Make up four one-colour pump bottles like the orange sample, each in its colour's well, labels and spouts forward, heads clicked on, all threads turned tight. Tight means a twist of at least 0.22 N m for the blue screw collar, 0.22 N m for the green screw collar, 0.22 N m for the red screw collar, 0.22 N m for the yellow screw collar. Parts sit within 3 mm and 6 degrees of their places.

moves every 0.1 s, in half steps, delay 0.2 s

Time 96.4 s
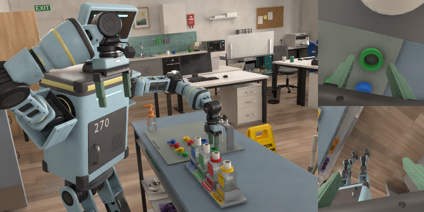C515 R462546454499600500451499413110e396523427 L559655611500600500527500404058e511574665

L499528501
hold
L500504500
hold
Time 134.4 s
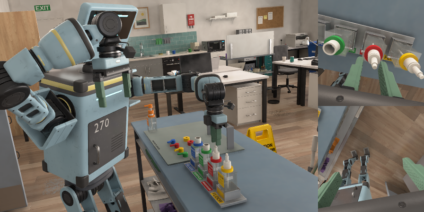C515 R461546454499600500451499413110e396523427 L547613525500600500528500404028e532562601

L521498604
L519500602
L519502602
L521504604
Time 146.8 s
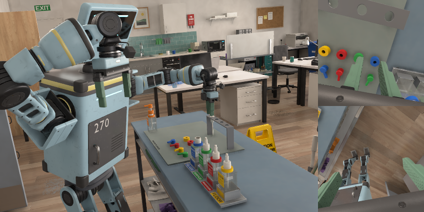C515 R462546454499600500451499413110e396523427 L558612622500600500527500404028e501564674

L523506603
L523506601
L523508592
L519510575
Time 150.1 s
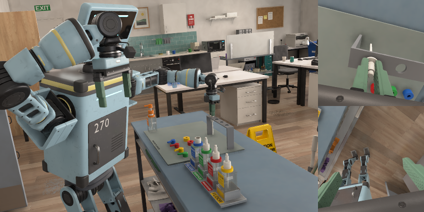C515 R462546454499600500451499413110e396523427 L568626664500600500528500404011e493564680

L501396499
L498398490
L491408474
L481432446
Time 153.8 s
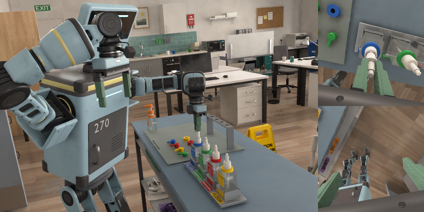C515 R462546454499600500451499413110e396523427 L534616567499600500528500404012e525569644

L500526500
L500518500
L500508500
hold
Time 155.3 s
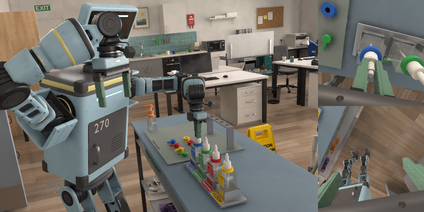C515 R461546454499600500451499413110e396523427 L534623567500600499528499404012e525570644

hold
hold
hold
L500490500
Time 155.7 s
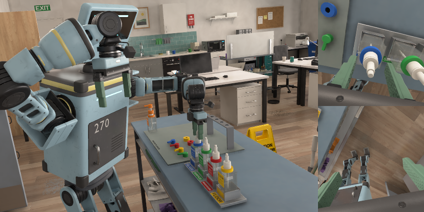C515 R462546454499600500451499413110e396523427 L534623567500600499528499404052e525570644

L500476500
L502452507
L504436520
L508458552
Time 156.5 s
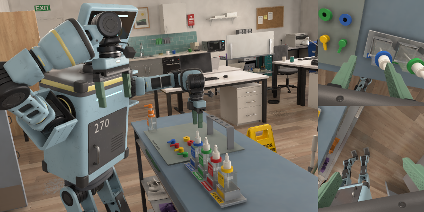C515 R462546454499600500451499413110e396523427 L536613581500600499528499404052e520567653

L507548594
L503548596
L498548599
L491548598
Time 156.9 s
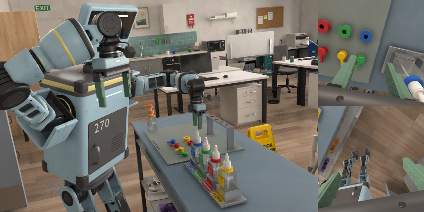C515 R462546454499600500451499413110e396523427 L538623602500600499528499404052e506567670

L485548596
L479548593
L475548592e430484534
L472548592e432486528
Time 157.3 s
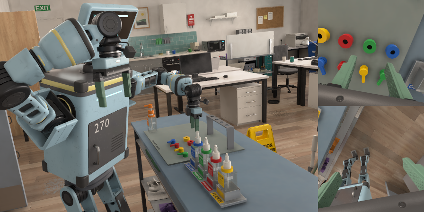C515 R462546454499600500451499413110e396523427 L535634624500600499528500404052e490564682

L470548591e438484522
L471546587
L475544577
L481536555
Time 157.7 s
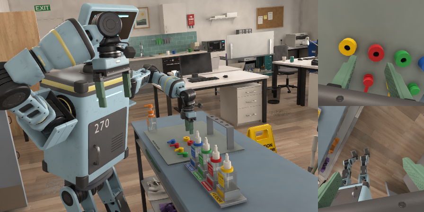C515 R462546454499600500451499413110e396523427 L529645644500600500528500404052e476560688

L489524533
L495514514
hold
hold
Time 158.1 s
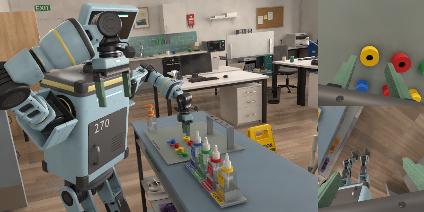C515 R462546454499600500451499413110e396523427 L526652654500600500528500404052e470557690

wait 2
L503506500
L504516501
L503530503
L501540501
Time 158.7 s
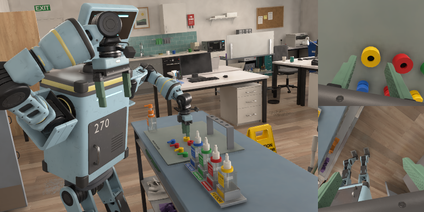C515 R462546454499600500451499413110e396523427 L526652654500600500528500404052e470558690

L501534501
L501522501501500499500
L500510500
hold
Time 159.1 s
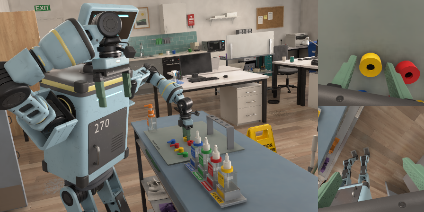C515 R462546454499600500451499413110e396523427 L526659655500600500528500404052e474559689

hold
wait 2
L500500500500500500460
L500500500500500500460
L500500500500500500460
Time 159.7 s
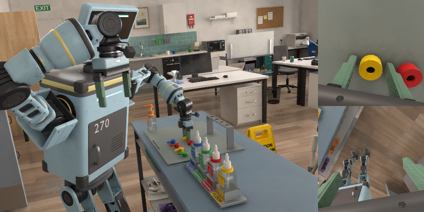C515 R462546454499600500451499413110e396523427 L527661655500600500528500404052e475559688

L500500500500500500462
hold
hold
L500492500
L500480500
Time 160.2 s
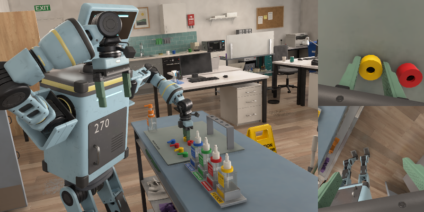C515 R462546454499600500451499413110e396523427 L526661655500600500528500404037e475559688

L505462488500486500500e486500504
L512444468500462500500e493504502
L524436446503442500500e514508496
L531440426501432501500e536514489
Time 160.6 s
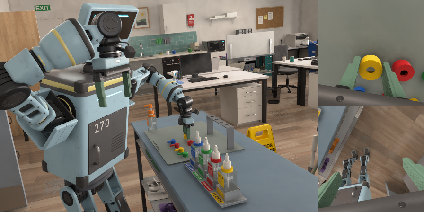C515 R462546454499600500451499413110e396523427 L527655653500600500535500406037e473559689

L534450413500428500500e554520481
L538458408500426500500e565522475
L541464405500426500500
L541468403500424500500
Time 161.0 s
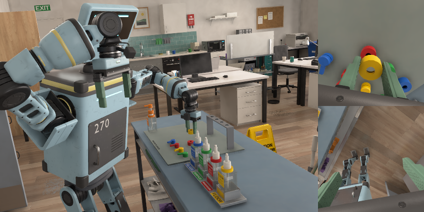C515 R462546454499600500451499413110e396523427 L534642636500600501577501436037e479562687

L539470401501424499500
L539474401501426499500
L539474401501426499500
L536474401500424500500e574508432
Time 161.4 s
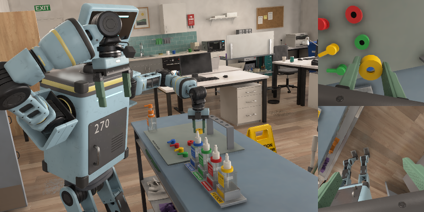C515 R462546454499600500451499413110e396523427 L542635615500600501599501487037e496566678

L532476400499426499500e568502426
L529474398500426497500
L525476396501424499500
L522476397501426499500
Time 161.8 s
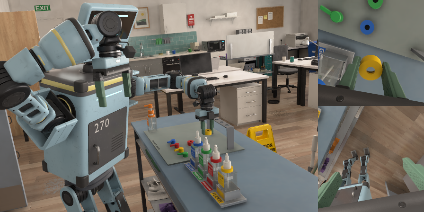C515 R462546454499600499451499413110e396523427 L550629593499600500591500542037e513569663

L518474395500426497500
L513474394499424499500
L509474393500426500500e537490404
L505474395500426500500
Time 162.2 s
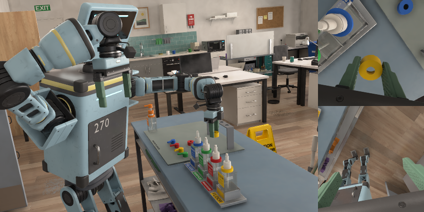C515 R462546454499600500451499413110e396523427 L554624570500600500554500584037e525570644

L503474394500424497500
L499474395500426497500
L495474394501426499500
L493474393500426500500
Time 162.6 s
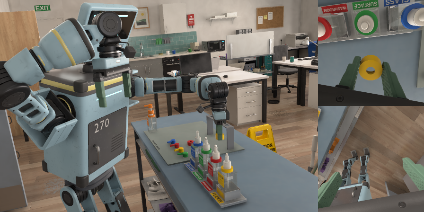C515 R462546454499600500451499413110e396523427 L555618547500600500500500600037e531568623

L490476393499426499500
L490478393500426497500
L490480393500424497500
L490484393499426499500
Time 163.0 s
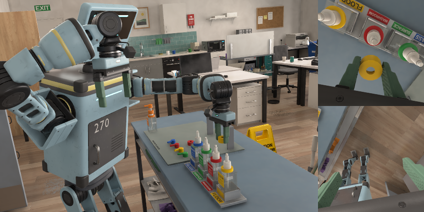C515 R462546454499600500451499413110e396523427 L553613523500600500447500585037e532566600

L491494396499428499500
L493502406499434499500
L495512427500448497500
L497520458500468497500
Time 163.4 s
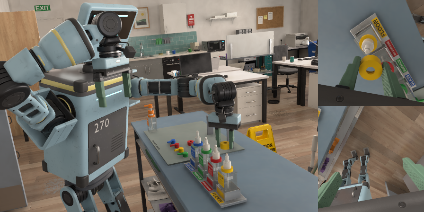C515 R462546454499600500451499413110e396523427 L551610500500600500410500544037e525563575

L499520483499486499500
hold
hold
hold
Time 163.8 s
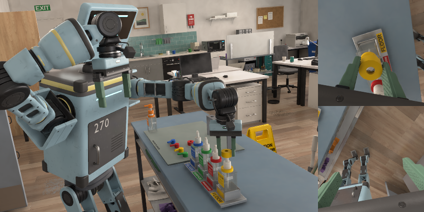C515 R462546454499600500451499413110e396523427 L550614492501600500403501525037e518564562

L500500500501500501500
hold
hold
hold
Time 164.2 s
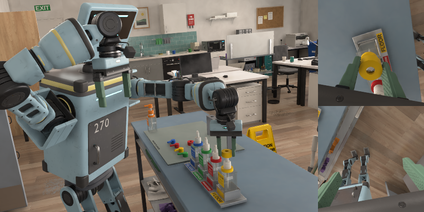C515 R461546454499600500451499413110e396523427 L550614492500600500403500525037e518564562

L504498517
L508498531
L508506531
L503516521
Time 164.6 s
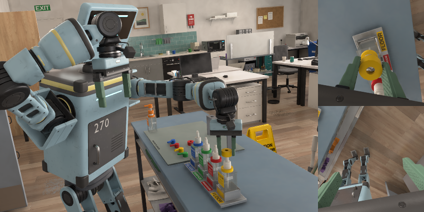C515 R461546453499600500451499413110e396523427 L551613494501600500403501525037e519564564

L502526510
L500528503
L500522500
L500514500
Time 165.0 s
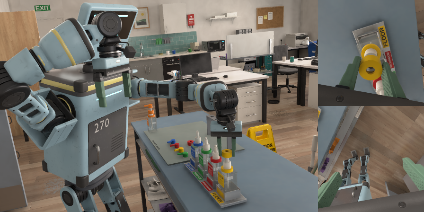C515 R462546454499600500451499413110e396523427 L552617498500600500403500525037e522566569

L500512500
L500512500
hold
L500502500
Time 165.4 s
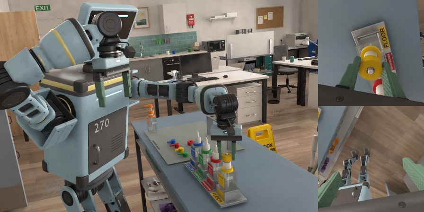C515 R462546454499600500451499413110e396523427 L552621498500600500403500525037e522568569

hold
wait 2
L501506499513500498500
L501512499524500494500
L499508499518500495500
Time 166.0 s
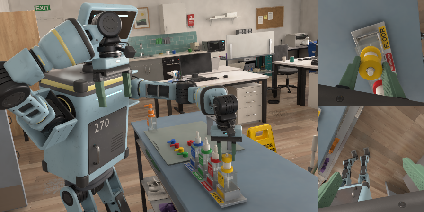C515 R462546454499600500451499413110e396523427 L552621498500600501403500525037e522569570

L499504504
L502502507487500502500
L502504504476500506500
L500504500482500505500
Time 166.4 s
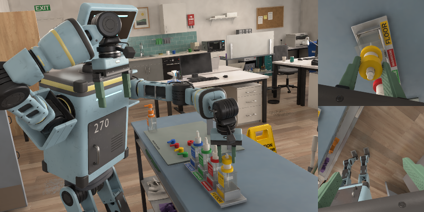C515 R461546453499600500451499413110e396523427 L552623498503599510403500525037e518568562

hold
L498502496
hold
hold
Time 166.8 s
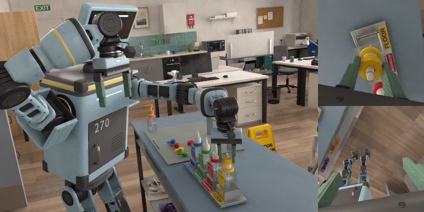C515 R462546454499600500451499413110e396523427 L552624499500600500403500525037e522570570

hold
hold
hold
L500500500500546500505
L499500501500592500500
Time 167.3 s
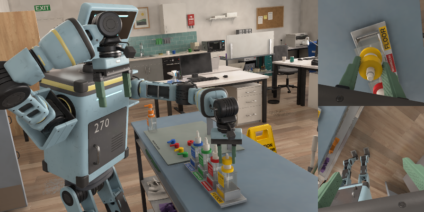C515 R462546454499600500451499413110e396523427 L552624499500600500403500525037e522570570

L499500501501610501500
L499500501501612501500
L500500500501610501500
L500500500501610501500
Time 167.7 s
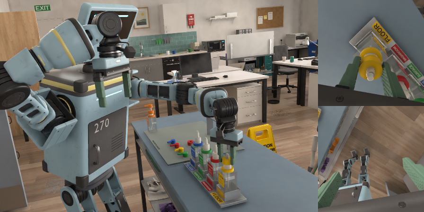C515 R462546454499600500451499413110e396523427 L552624499501600500430501572037e522570570

L500500500500610500500
L500500500499610501500
L500500500499612501500
L499500499500612500500
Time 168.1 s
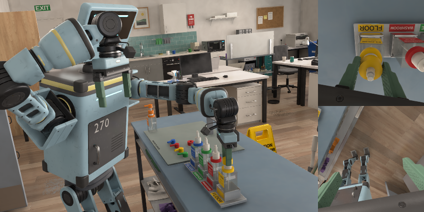C515 R462546454499600500451499413110e396523427 L552624499500600500506500600038e522569570

L499500499500610500500
L499502499499610501500
L499502499499610501500
L499502499499610501500
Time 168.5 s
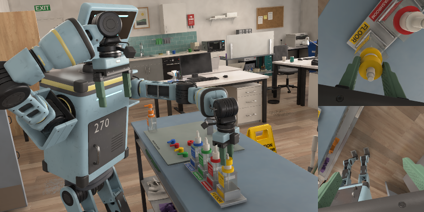C515 R462546454499600500451499413110e396523427 L552624499501600501578499563038e522569570

L499502499499612501500
L499502499500612503500
L499502499500610503500
L499502499500610503500
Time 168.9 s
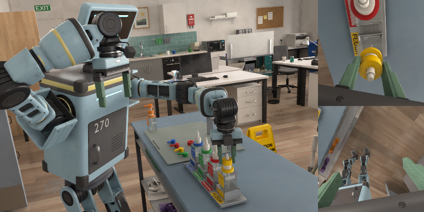C515 R462546454499600500451499413110e396523427 L552624499501600500597499474038e523568570

L499502499500610503500
L500502500499612501500
L500502500499612501500
L500502500500610500500
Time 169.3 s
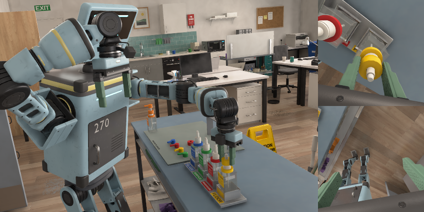C515 R462546454499600500451499413110e396523427 L552624499500600500555500416038e522568570

L499502499500610500500
L499502499499610501500
L500502500499610501500
L501502499499604501500
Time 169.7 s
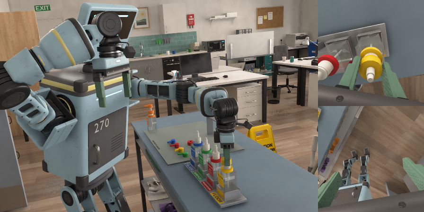C515 R462546454499600500451499413110e396523427 L552624499500600501475501403038e522568570

L500502497499566501500
hold
hold
hold
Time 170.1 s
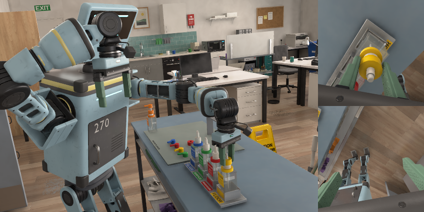C515 R462546454499600500451499413110e396523427 L552624499500600501419501442038e522568570

hold
L499500499497452500510
L500500500497404500500
L500500500500386500500
L501498501500386500500
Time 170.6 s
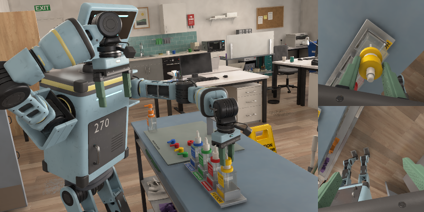C515 R462546454499600500451499413110e396523427 L552624499501600500427501431038e522568570

L500498500500384500500
L501500501500384500500
L500502500500384500500
L500502500499384499500
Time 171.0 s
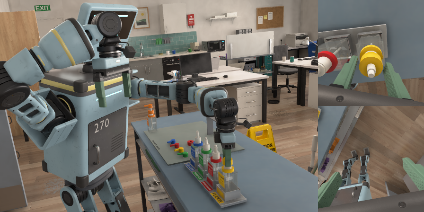C515 R461546454499600500451499413110e396523427 L552624499500600500505500400048e522568570

L500500500500384500500
L500500500500386500500
L500500500501386499500
L500500500501386499500
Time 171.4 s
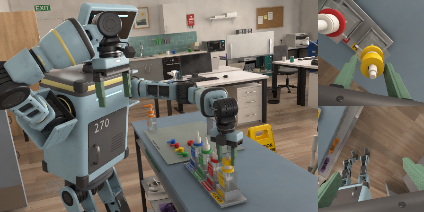C515 R462546454499600500451499413110e396523427 L552624499500600500580500439048e523568570

L500500500500384500500
L500500500500386500500
L500500500500384500500
L500500500500384500500
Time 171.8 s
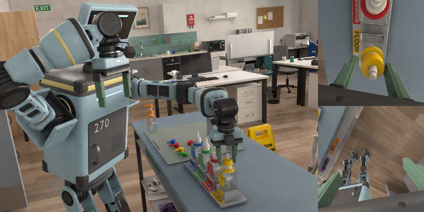C515 R462546454499600500451499413110e396523427 L552624499500600500598500521048e522569570

L500500500500384500500
L500500500501384499500
L500500500501386499500
L500500500500386500500
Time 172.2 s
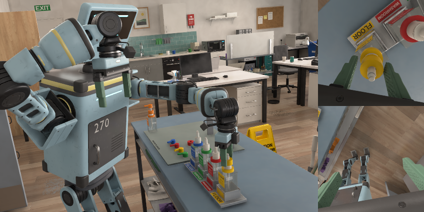C515 R462546454499600500451499413110e396523427 L552624499500600500546500589048e522569570

L500500500500386500500
L500500500501386499500
L500500500501384499500
L500500500500384500500
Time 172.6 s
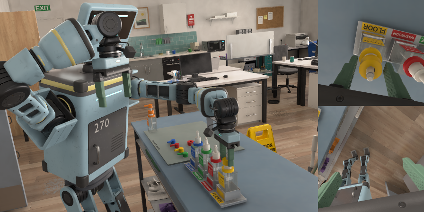C515 R462546454499600500451499413110e396523427 L552624499500600500463500593048e522569570

L500500500500384500500
L500500500500394500500
L500500500500434500500
L500500500500476500500
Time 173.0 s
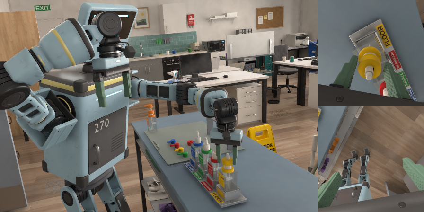C515 R462546454499600500451499413110e396523427 L552624499500600500405500531048e522570570

hold
hold
hold
L500502500500518500485
